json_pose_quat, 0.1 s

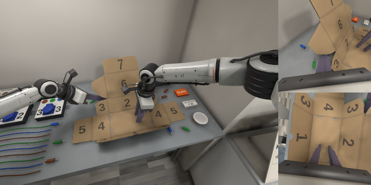R 498 -1 17, -3 17 -98, 98 19 0, 30. L 598 196 40, 45 -50 -74, -60 -78 16, 0. Base. Camera 149 -1 545, 70 -1 -72, -2 -100 0
{"right": {"position": [0.498, -0.001, 0.017], "rotation": [0.067, -0.632, -0.770, -0.055], "gripper": 0.030}, "left": {"position": [0.598, 0.196, 0.040], "rotation": [0.184, 0.892, -0.272, 0.310], "gripper": 0.000}, "base": [0.000, 0.000, 0.000]}

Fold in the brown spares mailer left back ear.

{"right": {"position": [0.497, -0.001, 0.009]}, "left": {"position": [0.558, 0.206, 0.039], "rotation": [0.149, 0.876, -0.334, 0.316]}}
